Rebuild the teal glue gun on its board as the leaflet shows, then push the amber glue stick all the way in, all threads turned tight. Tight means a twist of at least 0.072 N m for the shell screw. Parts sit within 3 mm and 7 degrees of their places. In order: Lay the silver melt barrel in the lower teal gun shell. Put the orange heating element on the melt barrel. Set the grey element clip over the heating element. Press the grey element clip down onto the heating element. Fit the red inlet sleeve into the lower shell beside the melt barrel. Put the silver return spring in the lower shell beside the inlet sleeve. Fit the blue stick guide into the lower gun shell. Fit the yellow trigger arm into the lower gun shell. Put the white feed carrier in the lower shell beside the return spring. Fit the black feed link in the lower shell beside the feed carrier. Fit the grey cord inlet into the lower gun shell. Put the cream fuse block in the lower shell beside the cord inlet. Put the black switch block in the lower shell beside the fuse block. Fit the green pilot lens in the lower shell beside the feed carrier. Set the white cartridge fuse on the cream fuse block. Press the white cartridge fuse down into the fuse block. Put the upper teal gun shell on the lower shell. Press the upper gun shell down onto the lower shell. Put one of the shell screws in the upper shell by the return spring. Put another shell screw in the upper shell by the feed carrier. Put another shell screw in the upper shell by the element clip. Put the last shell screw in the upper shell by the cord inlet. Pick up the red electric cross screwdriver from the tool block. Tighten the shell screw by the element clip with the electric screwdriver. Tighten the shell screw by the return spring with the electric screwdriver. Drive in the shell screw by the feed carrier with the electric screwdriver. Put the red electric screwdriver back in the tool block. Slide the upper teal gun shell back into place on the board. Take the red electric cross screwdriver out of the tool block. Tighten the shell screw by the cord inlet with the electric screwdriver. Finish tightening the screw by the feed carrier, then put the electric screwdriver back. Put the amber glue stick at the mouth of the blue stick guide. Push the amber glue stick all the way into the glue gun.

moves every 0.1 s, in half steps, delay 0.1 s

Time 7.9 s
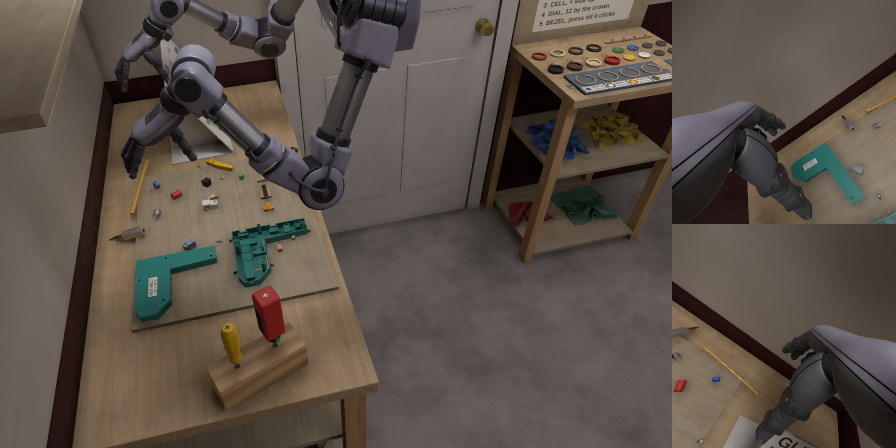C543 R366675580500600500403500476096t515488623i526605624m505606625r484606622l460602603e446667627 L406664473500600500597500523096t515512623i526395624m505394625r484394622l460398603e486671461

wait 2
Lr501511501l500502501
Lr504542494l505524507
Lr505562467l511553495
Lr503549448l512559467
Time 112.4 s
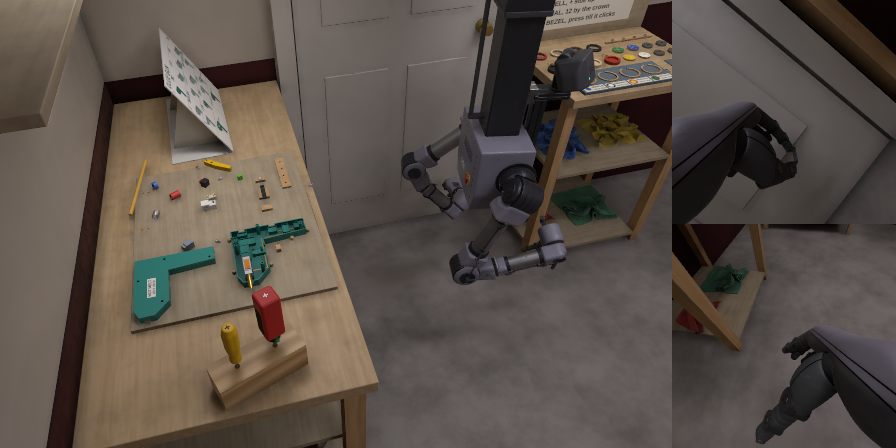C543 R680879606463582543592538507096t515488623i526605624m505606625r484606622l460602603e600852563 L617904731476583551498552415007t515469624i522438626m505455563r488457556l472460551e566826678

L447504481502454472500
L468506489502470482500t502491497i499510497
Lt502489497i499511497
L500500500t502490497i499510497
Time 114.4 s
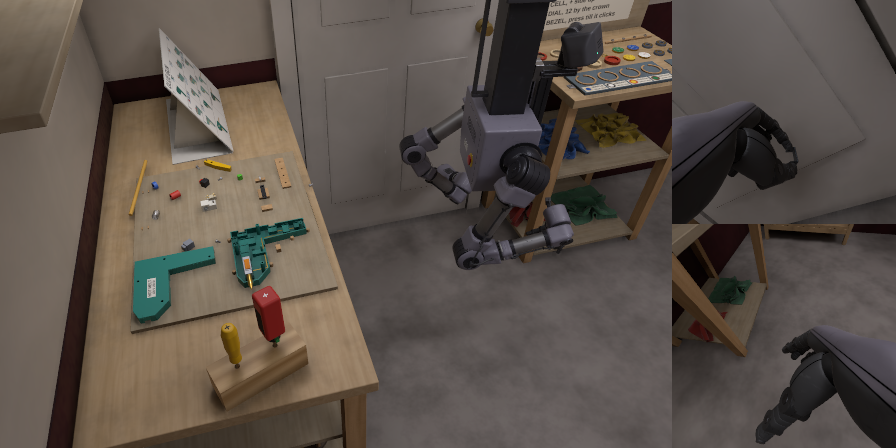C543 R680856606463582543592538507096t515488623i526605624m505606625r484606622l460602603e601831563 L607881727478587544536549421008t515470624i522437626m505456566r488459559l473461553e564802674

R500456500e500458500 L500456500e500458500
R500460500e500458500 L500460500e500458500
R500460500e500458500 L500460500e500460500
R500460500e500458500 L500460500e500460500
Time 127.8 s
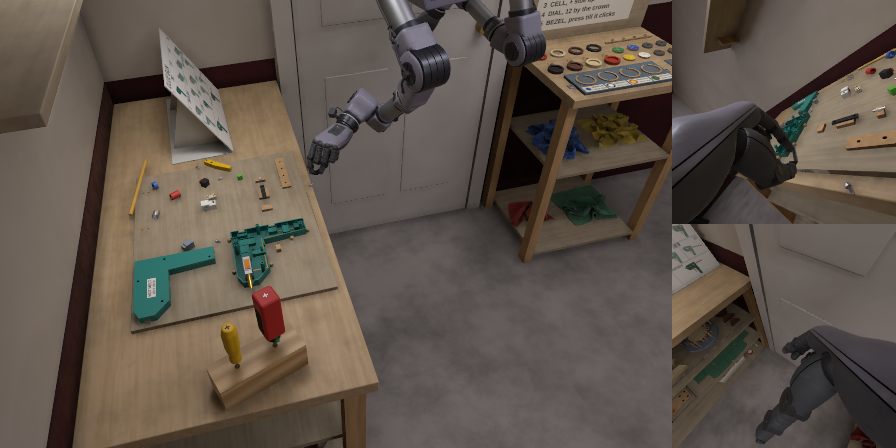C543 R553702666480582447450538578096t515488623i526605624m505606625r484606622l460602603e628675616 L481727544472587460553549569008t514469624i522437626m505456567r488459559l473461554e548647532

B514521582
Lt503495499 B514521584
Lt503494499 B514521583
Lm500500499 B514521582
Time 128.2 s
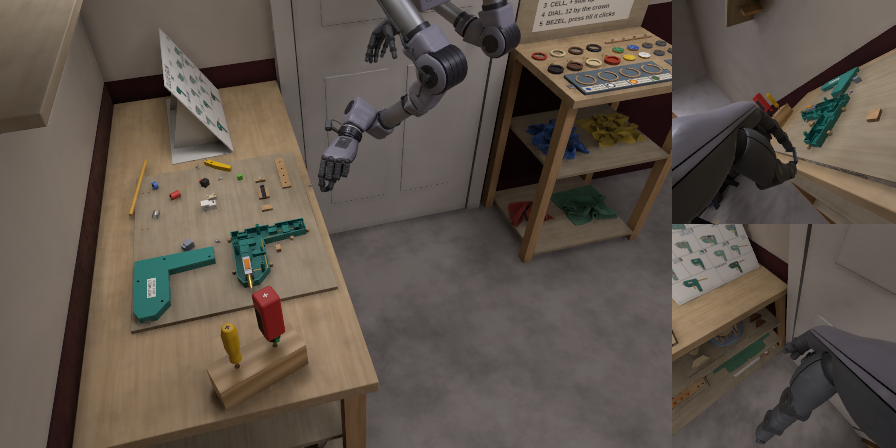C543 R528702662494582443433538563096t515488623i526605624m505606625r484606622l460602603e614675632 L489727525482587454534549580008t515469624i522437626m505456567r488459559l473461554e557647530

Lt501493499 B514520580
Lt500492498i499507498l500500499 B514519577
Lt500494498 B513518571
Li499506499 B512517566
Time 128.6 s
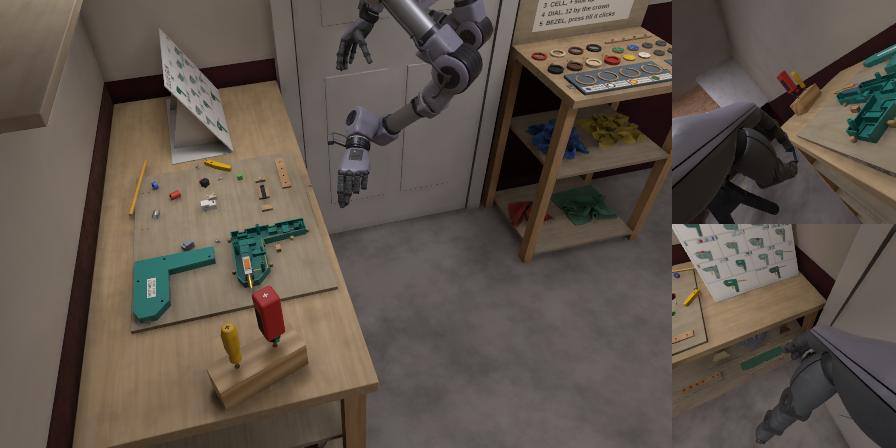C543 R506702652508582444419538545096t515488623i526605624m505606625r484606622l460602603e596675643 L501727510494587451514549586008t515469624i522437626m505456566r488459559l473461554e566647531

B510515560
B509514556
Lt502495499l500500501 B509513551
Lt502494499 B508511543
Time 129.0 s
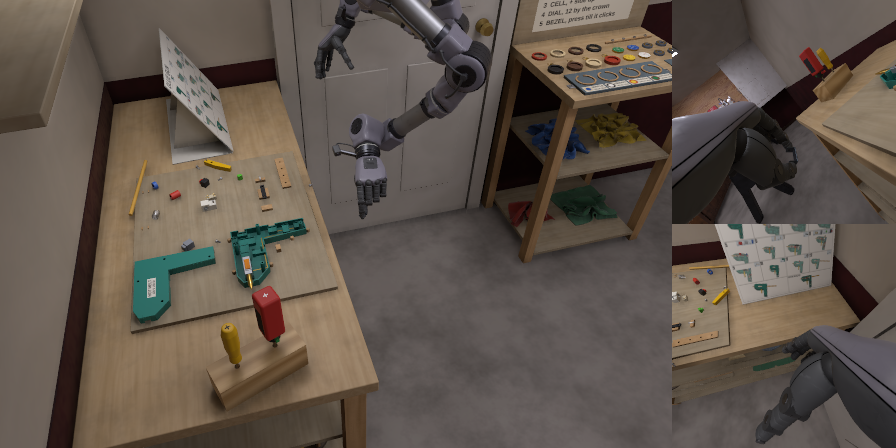C543 R491702640518582446412539529096t515488623i526605624m505606625r484606622l460602603e581675649 L513727500503587451497549587007t515469624i522437626m505456566r488459559l473461553e572647533

Lt501493498i499508497 B507508535
Lt501494499i499506498r500499499l500500499 B505506528
B504505521
Lr500500501l500501500 B502503513
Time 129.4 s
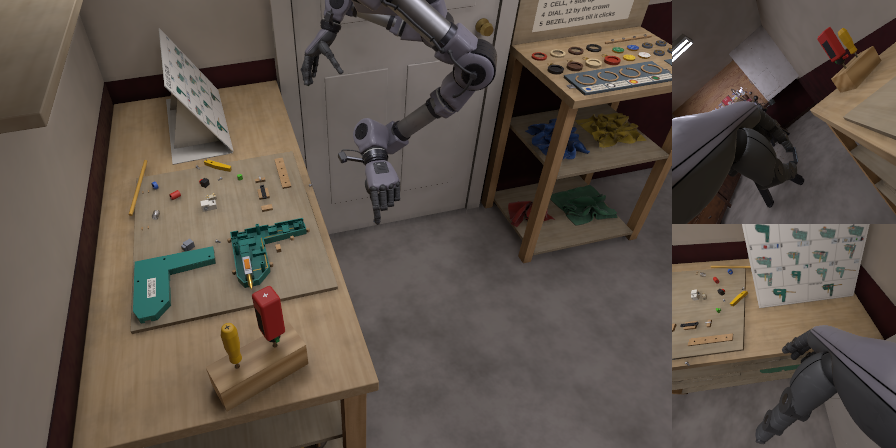C543 R483702632524582448410538519096t515488623i526605624m505606625r484606622l460602603e572675651 L520727495509587451488549586008t515469624i522437626m505456566r488458559l473461554e576647535

Ll500500501
Lm500500501
hold
hold
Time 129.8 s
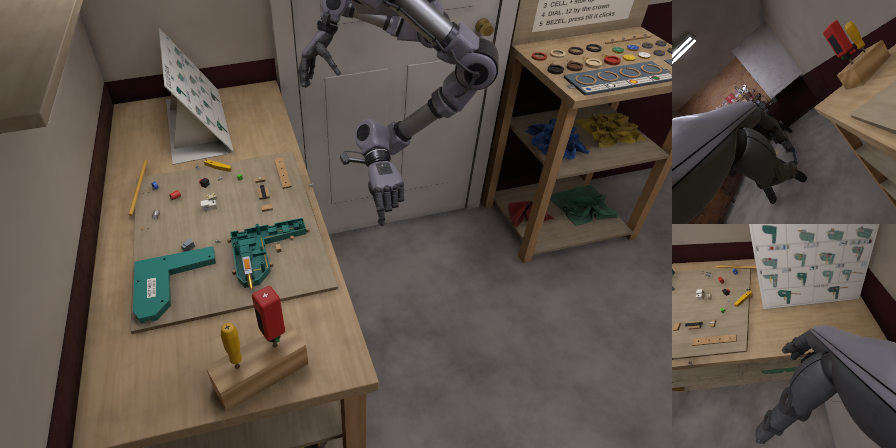C543 R482702631525582449409538517096t515488623i526605624m505606625r484606622l460602603e570675651 L522727494510587452486549586008t515469624i522437626m505456566r488458560l473461554e577647535

hold
L471490507505500507500
L439482514511500517500
L411486522516500524500
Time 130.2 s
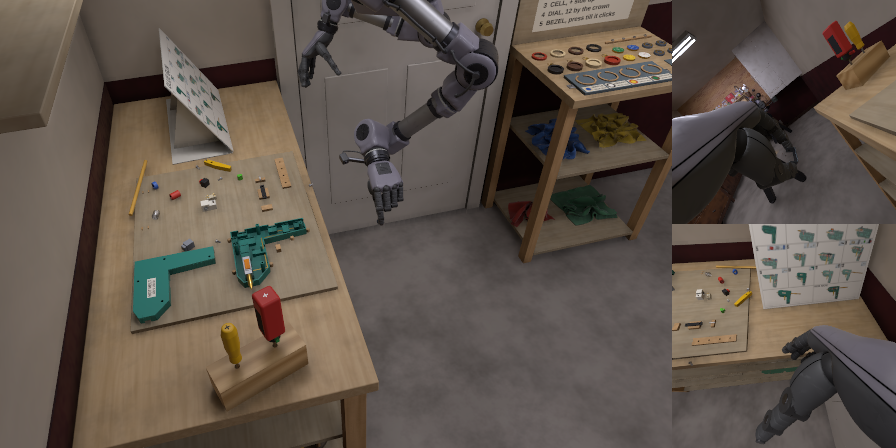C543 R482702631525582449409538517096t515488623i526605624m505606625r484606622l460602603e570675651 L520726495509588453485548586008t515469624i522437626m505456567r488458560l473461554e576648535

L399496525518502528500
L386502527520502532500m500500499r500500499
L389506524521500531500
L387510526521500531500
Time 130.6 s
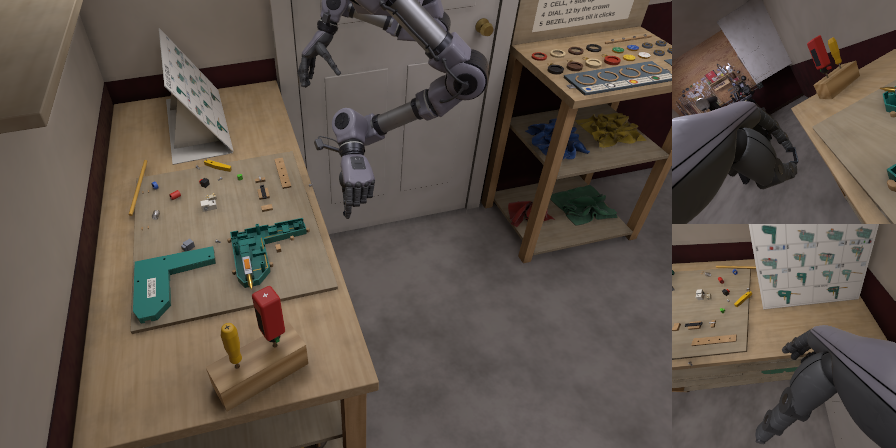C543 R482702631525582449409538517096t515488623i526605624m505606625r484606622l460602603e570675651 L498725500490593465477532592008t515469624i522437626m505456567r488458559l473461554e570654534

L392514527521502531500
L392516527520502532500
L390520525520500532500t501493498
L392522527520500530500t501492498i499508498l500500499
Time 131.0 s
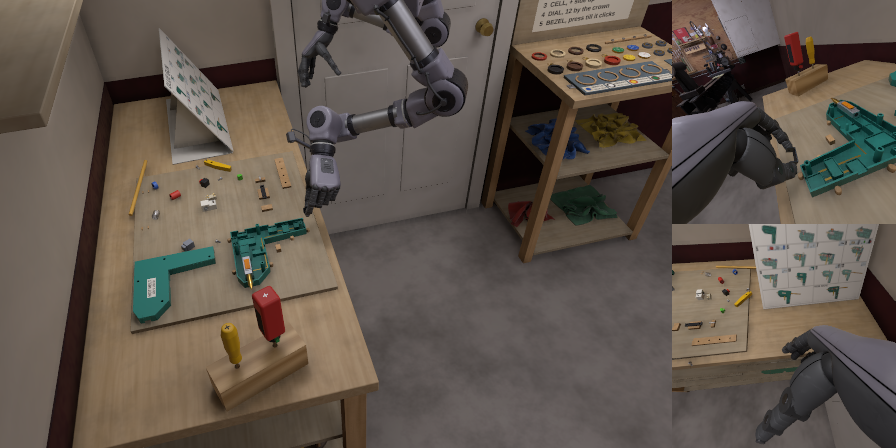C543 R482702631525582449409538517096t515488623i526605624m505606625r484606622l460602603e570675651 L473728506467592479472512595008t515469624i522437626m505456566r488458559l473461554e559664533

L392526527520502530500t501491497m500499498r500499499l500499498
L396530525520502530500t502490497i499510497r500499498
L401536524518502528500t502489497i499512496m500499498r500499498l500499498
L421540520515500523500m500500498
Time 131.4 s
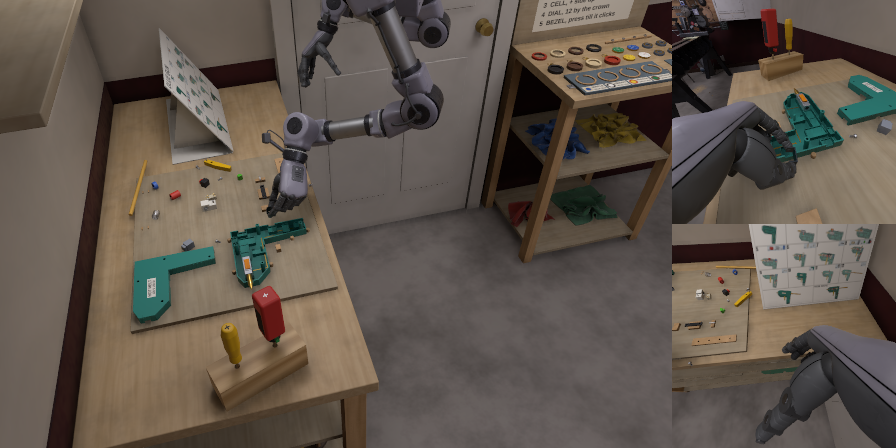C543 R482702631525582449409538517096t515488623i526605624m505606625r484606622l460602603e570675651 L448734513447585492472491596007t514468624i522437626m505455565r488458558l472460552e545673533

L447542513511500515500r500500499
L475528505506502508500m500500499
hold
L500500500t502490497i499510497
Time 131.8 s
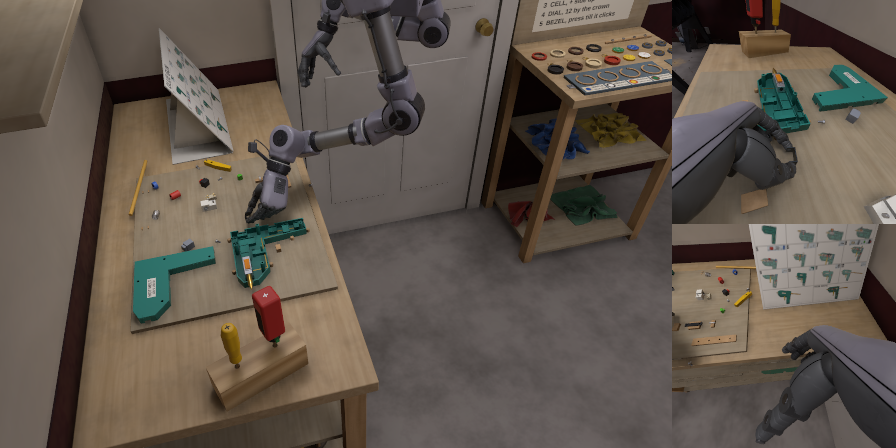C543 R482702631525582449409538517096t515488623i526605624m505606625r484606622l460602603e570675651 L435741516437578499475480595007t514469624i522437626m505455563r488457556l472460551e536677534

Lt502494498i499506498
L500500500t502495499i499505499m500500502r500500501l500501501
L502504501m500501503r500501502l500501502
L502508501
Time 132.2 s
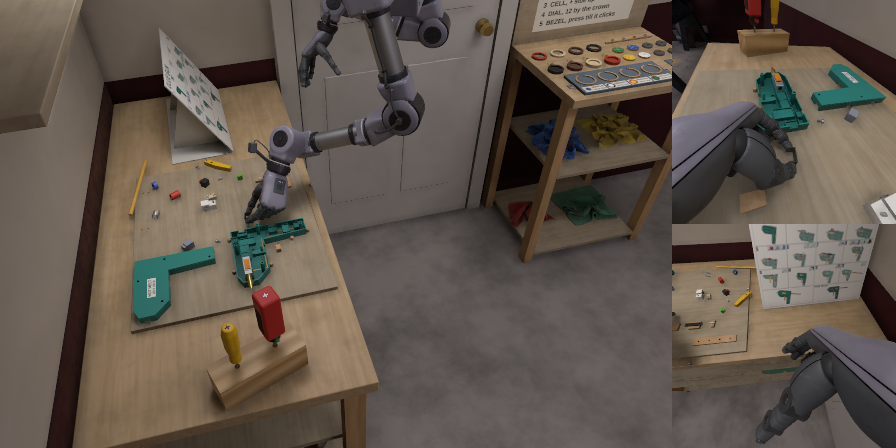C543 R482702631525582449409538517096t515488623i526605624m505606625r484606622l460602603e570675651 L435741516437578500475480595008t515469624i522437626m505455563r488457556l472460551e536677534

L500508500m500500502r500501502
L500508500
L500508500
L500508500
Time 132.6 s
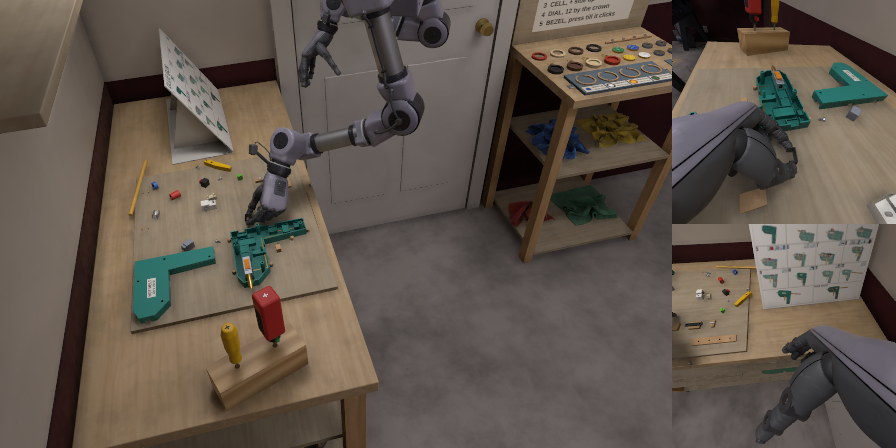C543 R482702631525582449409538517096t515488623i526605624m505606625r484606622l460602603e570675651 L435743516437578500475480595008t515469624i522437626m505456566r488459559l472461553e536677535

L500500500t501493498i499508498
Lt502492498m500500499r500499499
hold
L500500500t502493498
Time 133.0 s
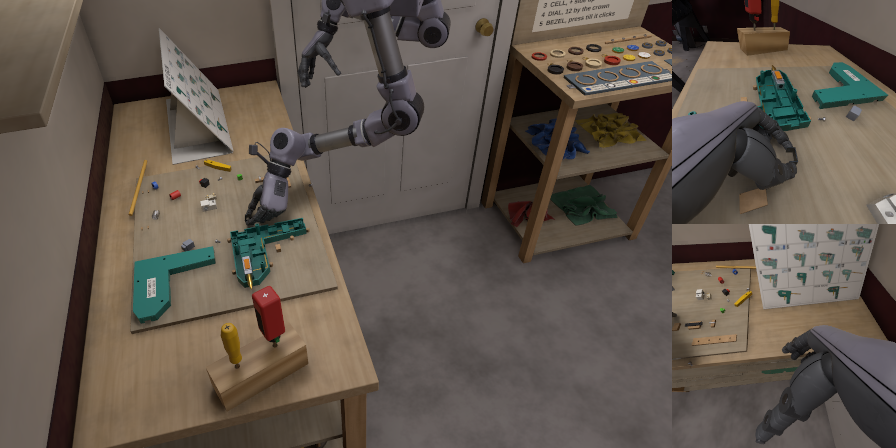C543 R482702631525582449409538517096t515488623i526605624m505606625r484606622l460602603e570675651 L435743516437578500475480595008t515469624i522437626m505456566r488458559l472461553e536677535

hold
hold
Lt501496499i500504499
Lt500499500i500501500
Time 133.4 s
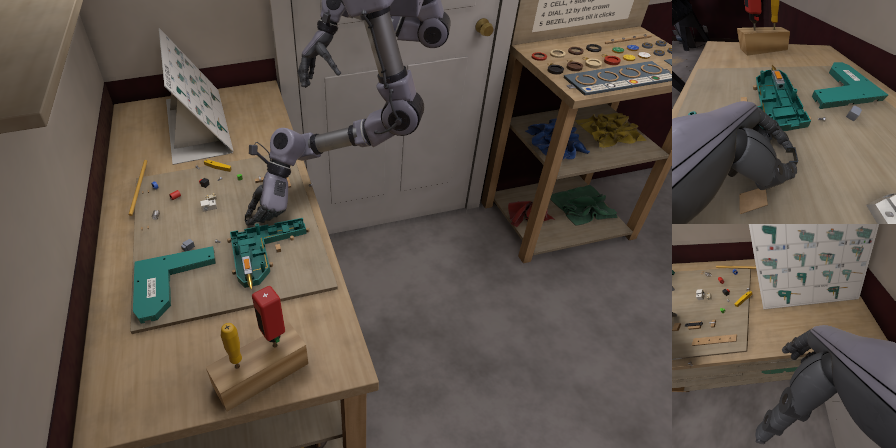C543 R482702631525582449409538517096t515488623i526605624m505606625r484606622l460602603e570675651 L435743516437578500475480595008t515469624i522437626m505456565r488458558l472461553e536677535

Lt500501500i500499500
hold
Lt500501500i500499500
Li500498500
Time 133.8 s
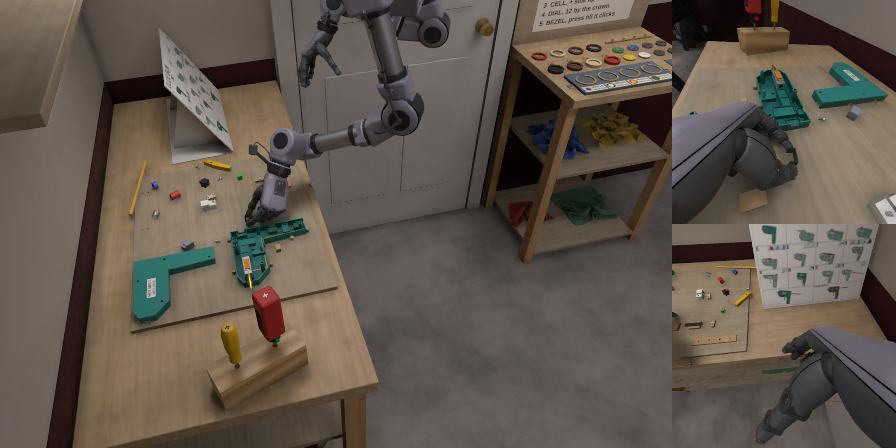C543 R482702631525582449409538517096t515488623i526605624m505606625r484606622l460602603e570675651 L435743516437578500475480595010t515471624i522436626m505456565r488458558l472461553e536677535

Lt500504500i500495500
Lt501507500i501491499m500501504r500501503l500501503
Lt501505500i501491499m500500506r500501505l500501504
Lt500502500m500500506r500502506l500501504
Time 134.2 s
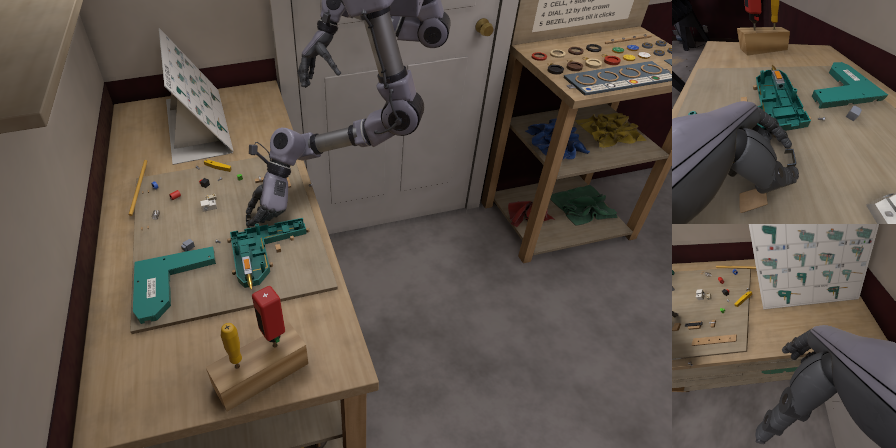C543 R482702631525582449409538517096t515488623i526605624m505606625r484606622l460602603e570675651 L435743516437578500475480595018t515476624i522431625m505456568r488458560l473461555e536677535

Lm500500504l500501503
Lm500501503r500501503l500501503
L500496500i500499501
L500488500i500500501m500500501l500500501
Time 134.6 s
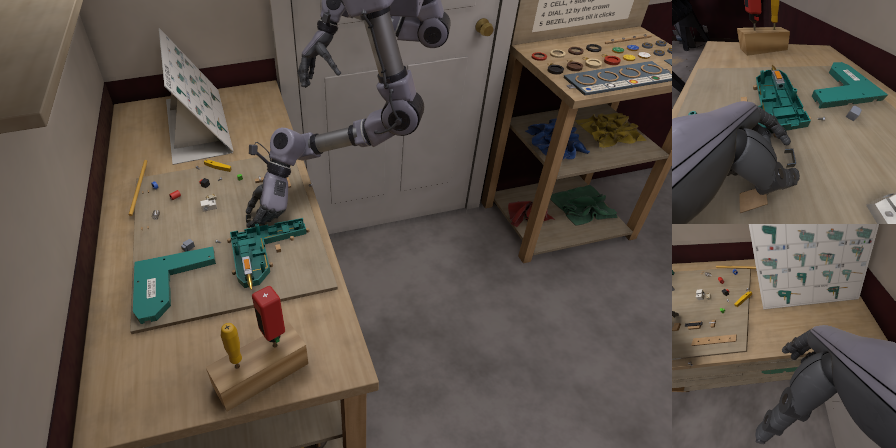C543 R482702631525582449409538517096t515488623i526605624m505606625r484606622l460602603e570675651 L435743516437578500475480595020t515477624i523427625m505457574r489460565l473463559e536677535

L500476500i500503500
L500464500
L500464500i500502500
L500480500i500501500
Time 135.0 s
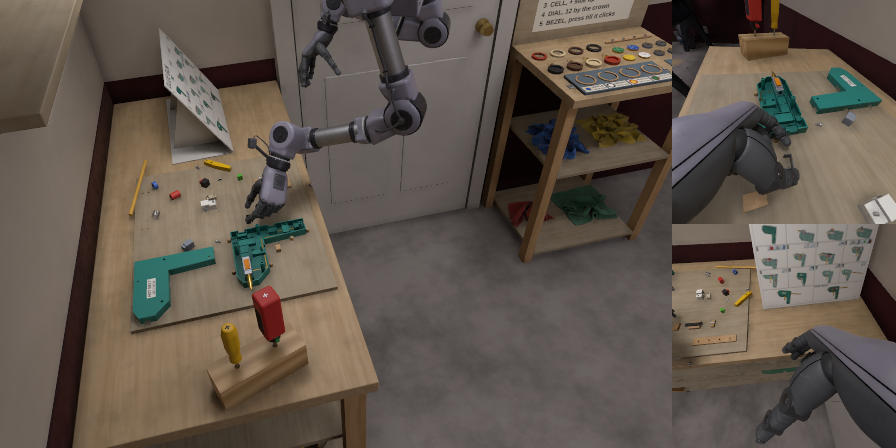C543 R482702631525582449409538517096t515488623i526605624m505606625r484606622l460602603e570675651 L435737516437578500475480595019t515477624i523429625m505457574r489460566l473463560e537676534

Li500501500
hold
hold
L498490496500524500500
L496482492502550501500
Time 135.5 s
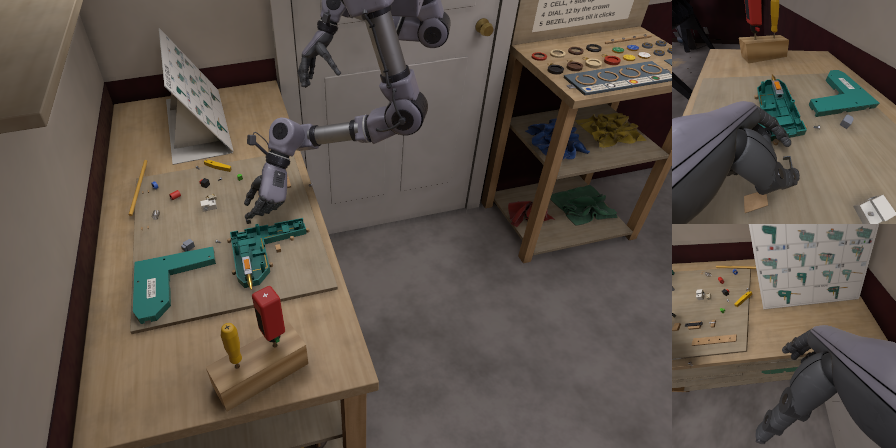C543 R482702631525582449409538517096t515488623i526605624m505606625r484606622l460602603e570675651 L435735516437578500475480595019t515477624i523430625m505457574r489460566l473463560e538676534

L497482487502562501500
L495488491502564501500
L492492494500564503500
L494494492500566503500
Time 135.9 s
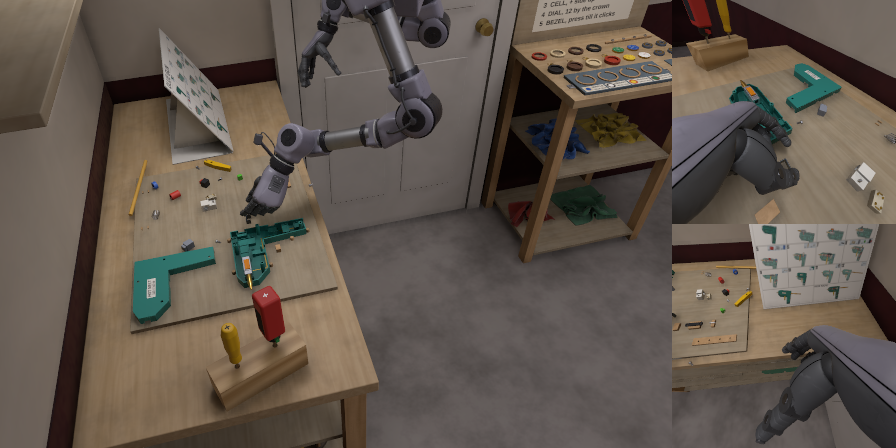C543 R482702631525582449409538517096t515488623i526605624m505606625r484606622l460602603e570675651 L435732515442577526515479597019t515477624i523430625m505457574r489460566l473463560e544668517

L494496492500564500500
L494496492500562500500
L492496494502560501500
L492498494502558501500
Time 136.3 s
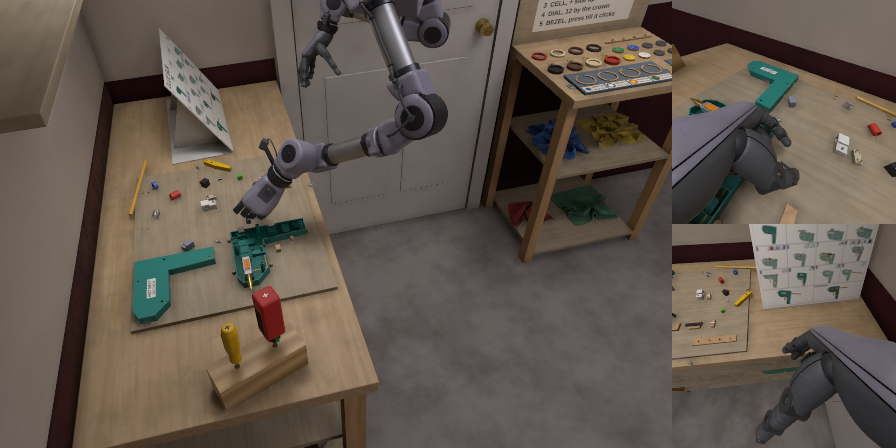C543 R482702631525582449409538517096t515488623i526605624m505606625r484606622l460602603e570675651 L434731515460577550558480579019t515477624i523430625m505457574r489460566l473463560e541656497

L492498494502550501500
L494498498502542501500
L495500496500536500500
L494500498499532502500
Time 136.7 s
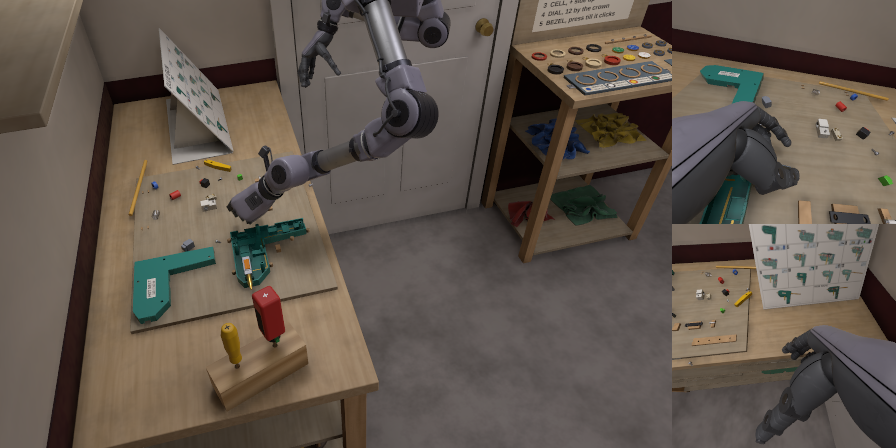C543 R482702631525582449409538517096t515488623i526605624m505606625r484606622l460602603e570675651 L433731514480576562583479551019t515477624i523430625m505457574r489460566l473463560e533648485

L494500498499530502500
L497502500498528499500
L498502499498528499500
L497500497500526500500
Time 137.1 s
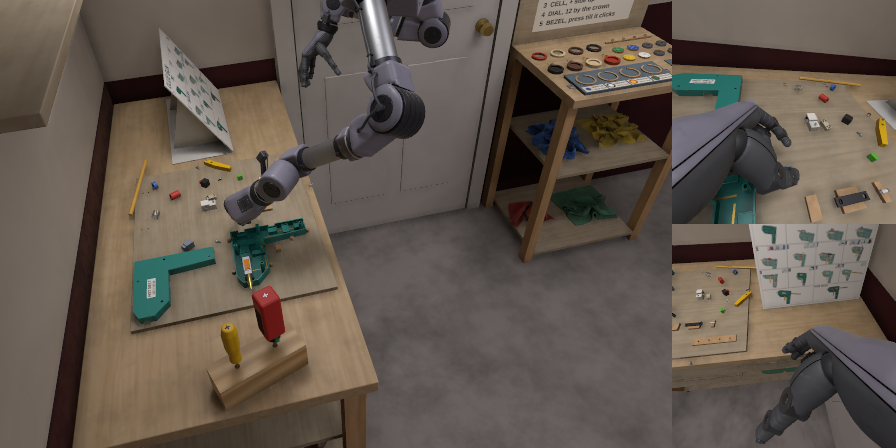C543 R482702631525582449409538517096t515488623i526605624m505606625r484606622l460602603e570675651 L432731514494576565593480531019t515477624i523430625m505457574r489460566l473463560e525643479

L497500497500526500500
L496500499500528500500
L494500500500534500500
L494500500500540500500
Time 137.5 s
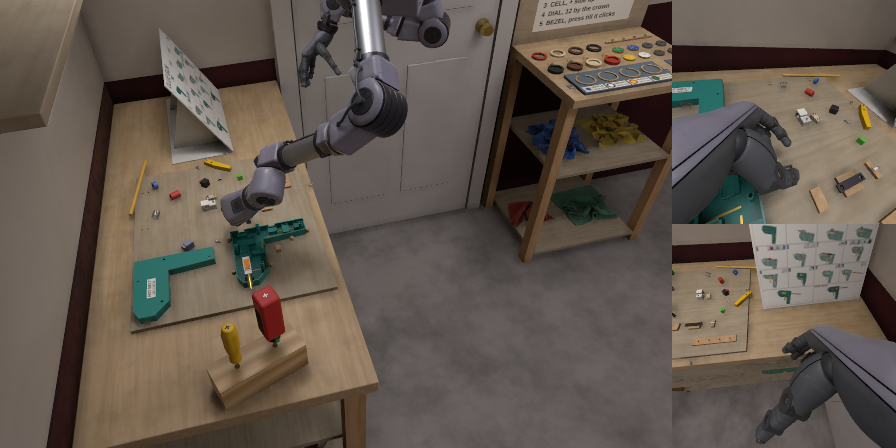C543 R482702631525582449409538517096t515488623i526605624m505606625r484606622l460602603e570675651 L432731513507576565597481512019t515477624i523430625m505457574r489460566l473463560e515638475

L492500501500550500500
L492502501500558500500
L490502502500564500500
L490502502500566500500
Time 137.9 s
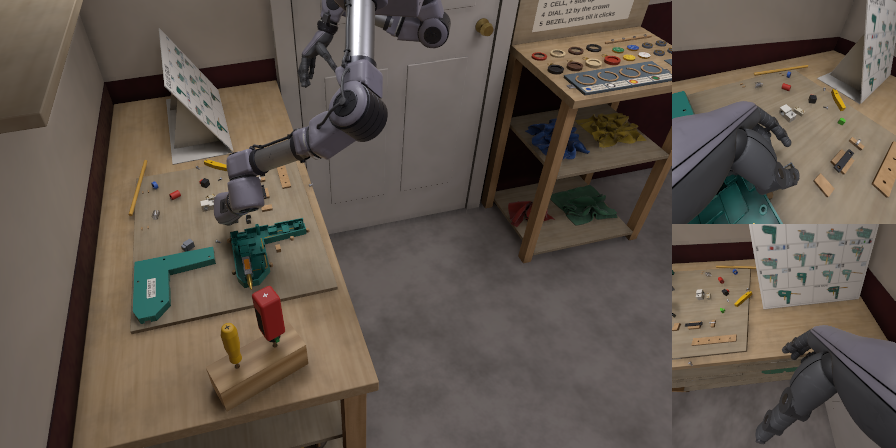C543 R482702631525582449409538517096t515488623i526605624m505606625r484606622l460602603e570675651 L432731513529576558596481478019t515477624i523430625m505457574r489460566l473463560e506642477

L493504502500566500500
L493506502500564500500
L493508502500566500500
L493510505499566502500
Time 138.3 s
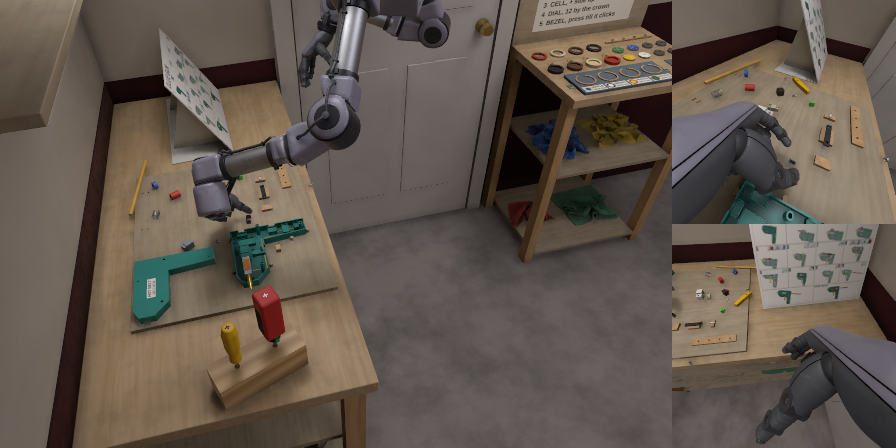C543 R482702631525582449409538517096t515488623i526605624m505606625r484606622l460602603e570675651 L431732513552576539574482436019t515477624i523430625m505457574r489460566l473463560e493654488

L495518503499564502500
L496522505498558499500
L497514503498536499500
hold
